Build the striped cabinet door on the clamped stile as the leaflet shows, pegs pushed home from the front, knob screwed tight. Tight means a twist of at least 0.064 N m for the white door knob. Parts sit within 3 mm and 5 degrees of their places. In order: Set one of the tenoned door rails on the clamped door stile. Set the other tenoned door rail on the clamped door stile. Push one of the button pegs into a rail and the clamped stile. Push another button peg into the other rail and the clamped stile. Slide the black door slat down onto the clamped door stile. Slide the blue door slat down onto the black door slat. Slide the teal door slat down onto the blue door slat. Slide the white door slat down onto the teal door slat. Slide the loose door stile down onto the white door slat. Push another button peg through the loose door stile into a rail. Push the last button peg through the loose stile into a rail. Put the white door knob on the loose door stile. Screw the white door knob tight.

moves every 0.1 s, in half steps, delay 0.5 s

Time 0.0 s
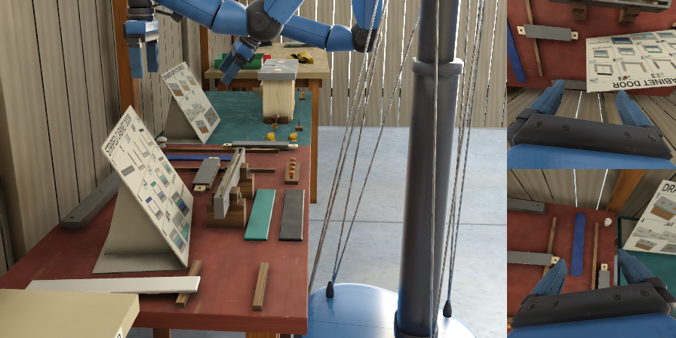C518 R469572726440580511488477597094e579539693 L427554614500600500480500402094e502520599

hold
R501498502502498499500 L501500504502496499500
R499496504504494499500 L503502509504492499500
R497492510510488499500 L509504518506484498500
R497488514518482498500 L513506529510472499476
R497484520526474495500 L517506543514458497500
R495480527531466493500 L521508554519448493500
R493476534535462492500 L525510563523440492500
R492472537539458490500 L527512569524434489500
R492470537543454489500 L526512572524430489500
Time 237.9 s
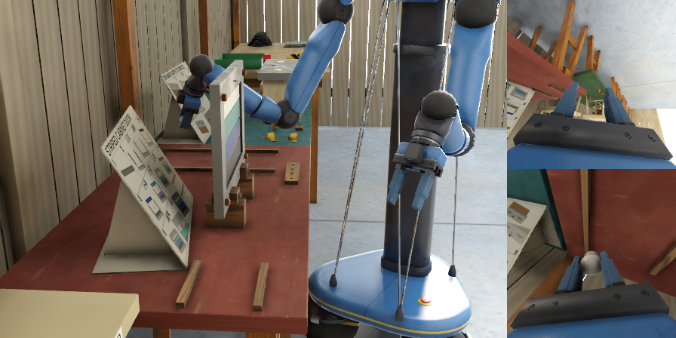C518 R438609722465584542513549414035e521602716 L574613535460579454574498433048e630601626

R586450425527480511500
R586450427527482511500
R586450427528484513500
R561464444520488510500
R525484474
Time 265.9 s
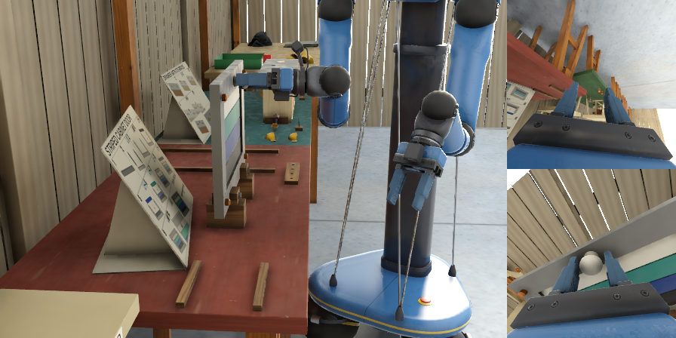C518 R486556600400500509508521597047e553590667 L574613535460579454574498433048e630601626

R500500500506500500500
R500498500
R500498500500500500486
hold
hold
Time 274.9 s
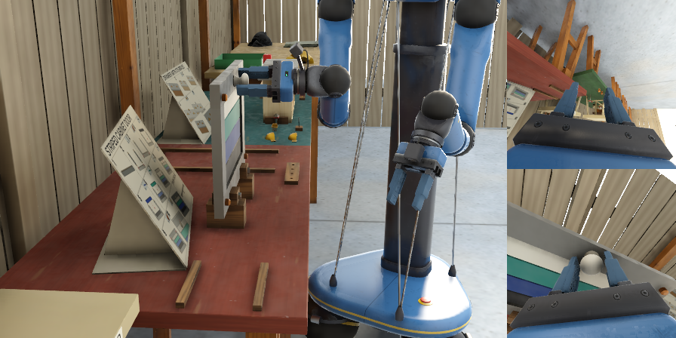C518 R486556600400500509507441581047e553590667 L574613535460579454574498433048e630601626

hold
R500500500489500500500
R500500500465500502496
R500500500438500505500
R500500500415500507500
R500500500398500507500
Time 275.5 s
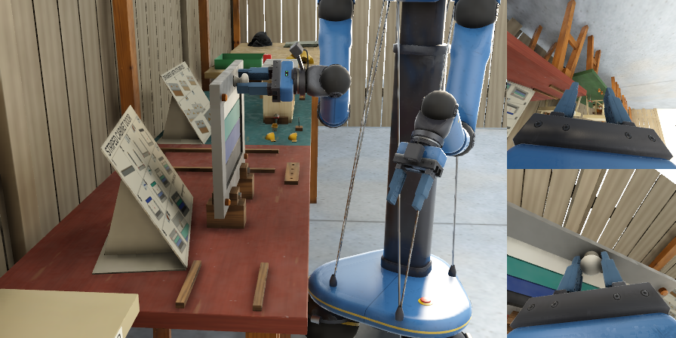C518 R486556600400500509507441581036e553590667 L574613535460579454574498433048e630601626

R500500500394500506500
R499500503395502508500
R499500503395502508500
R500500500392500507500
R501500502392500507500
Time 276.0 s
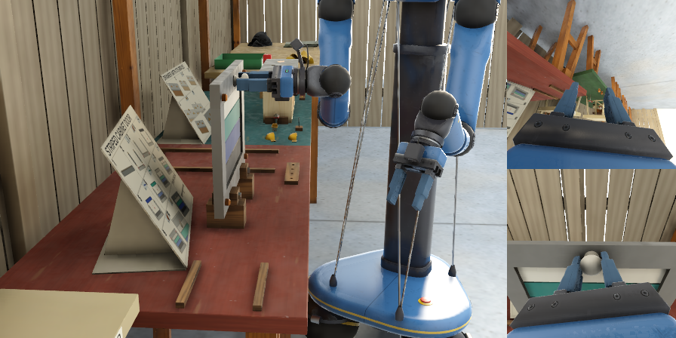C518 R486556600400500508508491599036e553590667 L574613535460579454574498433048e630601626

R501500502392500507500
R501500502394500506500
R500502500394502506500
R500502500394500506500
R499502503394500506500
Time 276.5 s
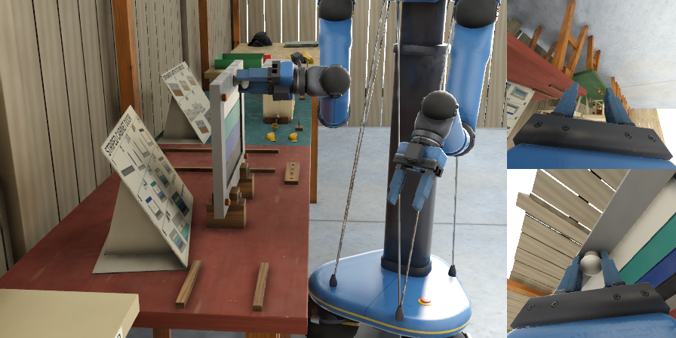C518 R486556600400500508504580560036e553590667 L574613535460579454574498433048e630601626

R499502503393500504500
R500502500393500504500
R500502500392498507500
R500502500392498507500
R498502501394500506500
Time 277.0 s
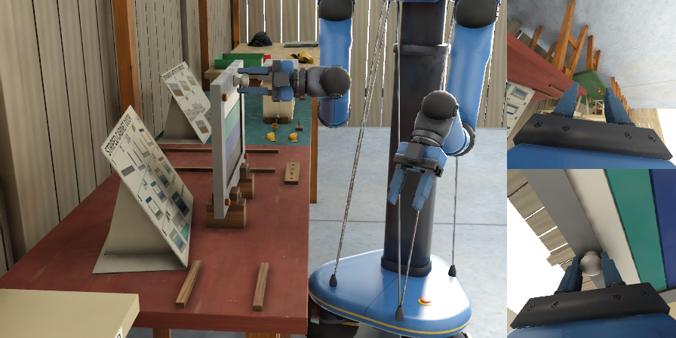C518 R486556600400499509495593463036e553590667 L574613535460579454574498433048e630601626

R498502501394500506500
R498502501392498507500
R500502500396500507500
R500502500403500507500
R498502501411500506500
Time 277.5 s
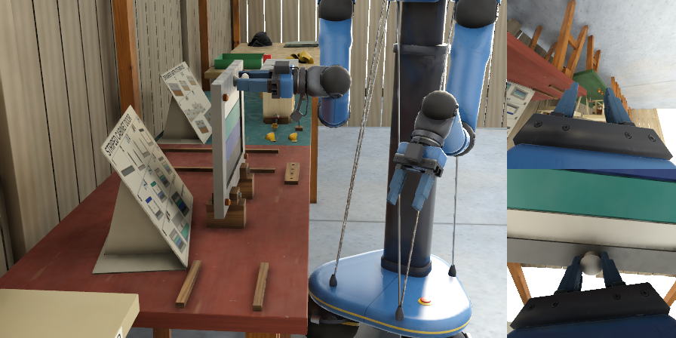C518 R486556600400499509491517402036e553590667 L574613535460579454574498433048e630601626

R498502501418500504500
R500502500427500503500
R500502500436500504500
R498500501440500504500
R499500503446500502500
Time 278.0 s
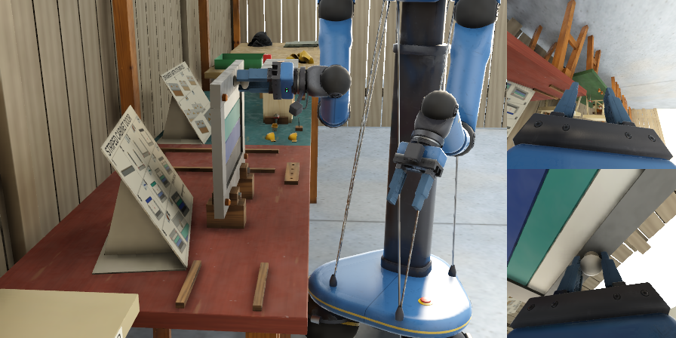C518 R486556600400499509494428431036e553590667 L574613535460579454574498433048e630601626

R499500503450500503500
R499500503453500504500
R498502501458500502500
R500502500465500502500
R500500500471500502500
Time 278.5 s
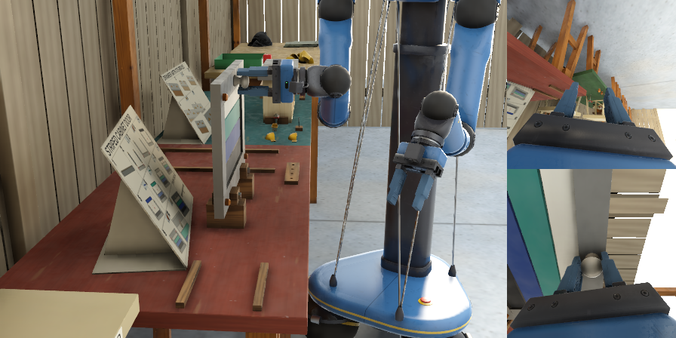C518 R486556600400500509499401486037e553590667 L574613534460579454574498433048e630601626

hold
R498500501494500500500
hold
hold
R500500500498500501511
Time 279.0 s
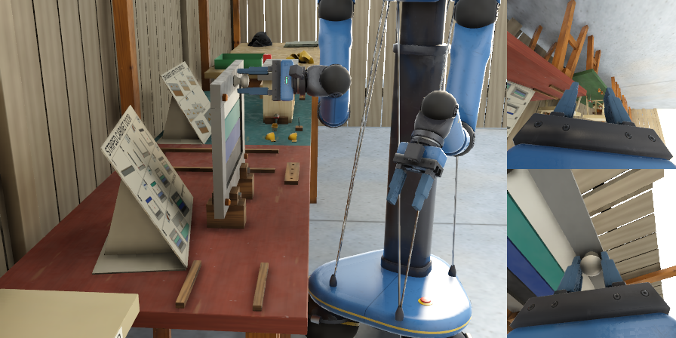C518 R486556600400500509502403524036e553590667 L574613535460579454574498433048e630601626

hold
hold
hold
R500500500500500500500
hold
R501498502
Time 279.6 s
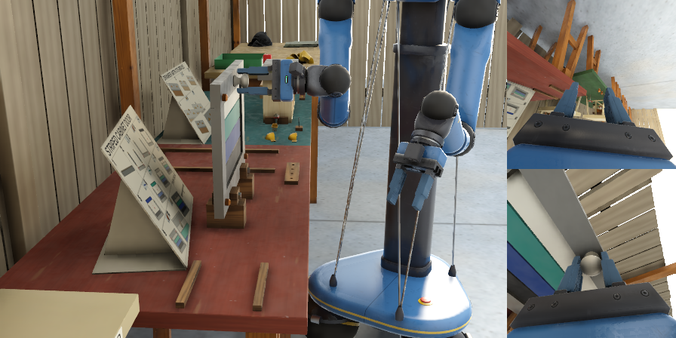C518 R486556600400500509502404528036e553590667 L574613535460579454574498433048e630601626

hold
hold
R508500499
R521500499500500500523
R537500497
R552500498
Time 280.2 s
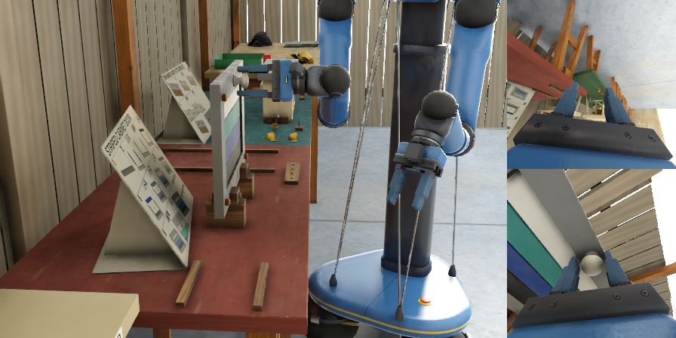C518 R486556600400500509502404529047e553590667 L574613535460579454574498433048e630601626

R565502502497500497500
R568506512493498492500
R568512524490494484500
R567516538486490479500
R570520547482488474500 L501498502
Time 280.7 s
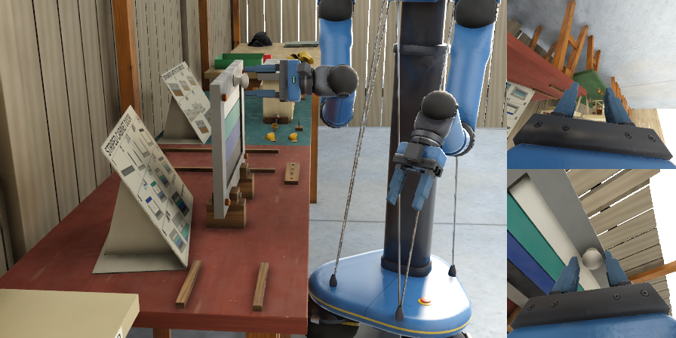C518 R492556600400500509502404529047e555590667 L574613535460579454574498433048e630601626

R574524552480486473500
R566522549482488474500
R555516540486490478500
R537512525490492484500
R521508516495496491500
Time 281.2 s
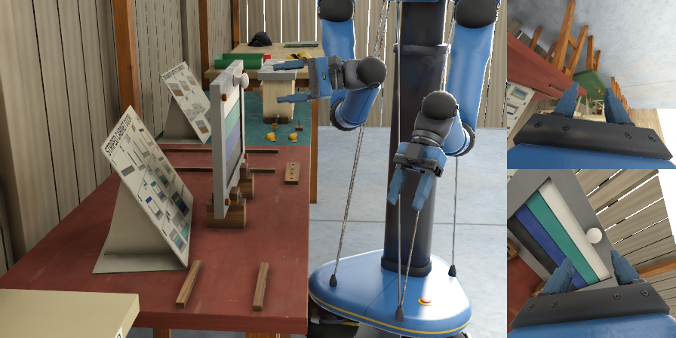C518 R510559605401514502488408537070e563593671 L574613535460579454574498433048e630601626

hold
hold
R500498500
hold
hold
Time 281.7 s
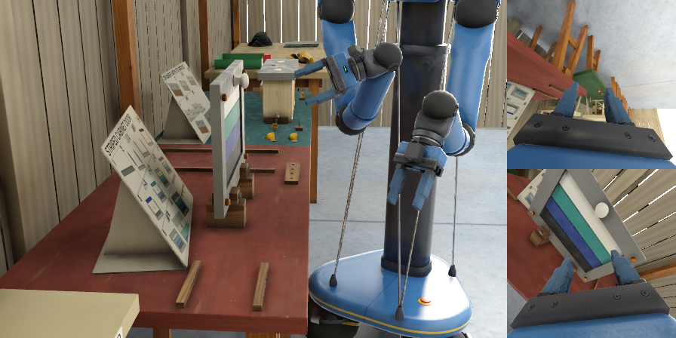C518 R525564616406532488467418547070e569599680 L574612535460579454574498433048e630601626

hold
hold
hold
hold
hold
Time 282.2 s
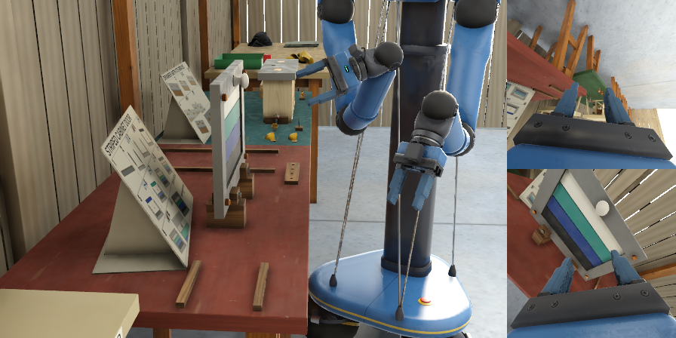C518 R526564616406533488466419547070e569599681 L574613535460579454574498433048e630601626

hold
hold
hold
hold
hold
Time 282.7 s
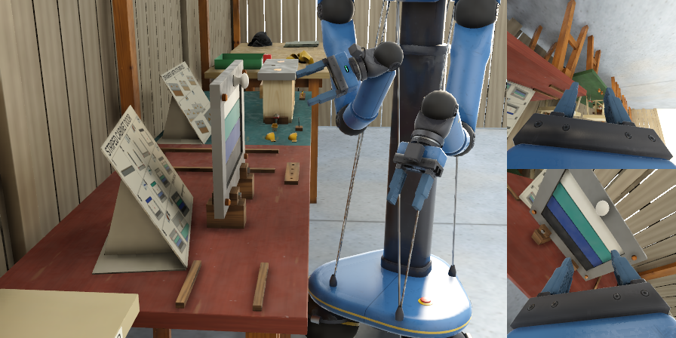C518 R526564616406533488466419547070e569599681 L574613535460579454574498433048e630601626

done
